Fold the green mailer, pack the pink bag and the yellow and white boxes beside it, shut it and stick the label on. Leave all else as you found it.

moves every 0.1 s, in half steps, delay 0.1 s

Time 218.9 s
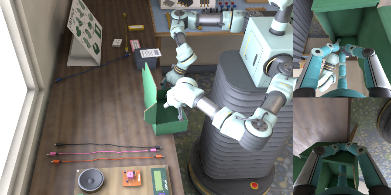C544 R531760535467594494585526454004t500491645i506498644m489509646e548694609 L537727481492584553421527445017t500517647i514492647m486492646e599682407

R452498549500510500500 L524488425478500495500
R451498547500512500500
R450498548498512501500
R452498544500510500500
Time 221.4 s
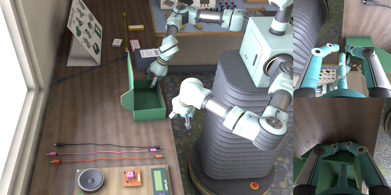C544 R513760553467594498577526442008t500489646i508498645m488511647e551693621 L541726468494591542421522442017t500517647i514492647m486492646e603678405

Rt500497499i502502499m497501499
Rt500494499i508506500m494502499
Rt500485500i517514501m484505499
Rt500483501i518515502m484506500
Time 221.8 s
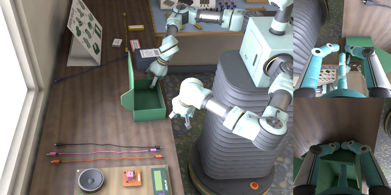C544 R513760553467594498577526442023t500481645i515504644m481513646e551693621 L541726468494591542421522442017t500517647i514492647m486492646e603678405

Ri513511502m491503501
Ri506506501
hold
hold
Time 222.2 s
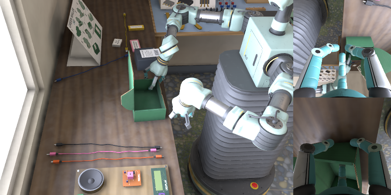C544 R513760553467594498577526442048t500469646i528516646m472517647e551693621 L541726468494591542421522442017t500517647i514492647m486492646e603678405

R503492501
R505480502
R508460503
R511436504
R513416505
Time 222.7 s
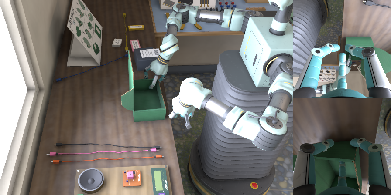C544 R513756553467594498577526442048t500469646i528516646m472517647e551690621 L541726468494591542421522442017t500517647i514492647m486492646e603678405

R516404506
R514400525500504500500
R506398559499510498500
R500414599496522495500
